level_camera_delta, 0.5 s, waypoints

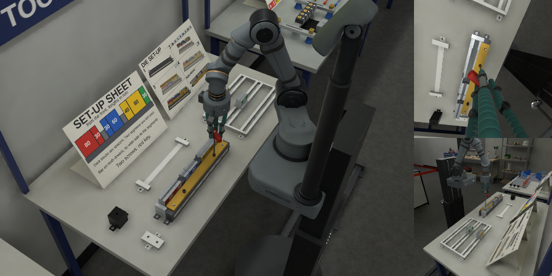R 39 1255 1193, 0 100 0, 88 0 48, 27. Base. Camera 2295, 0 73 68, 100 0 0

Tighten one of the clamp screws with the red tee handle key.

R499500496500628500490 B500500500
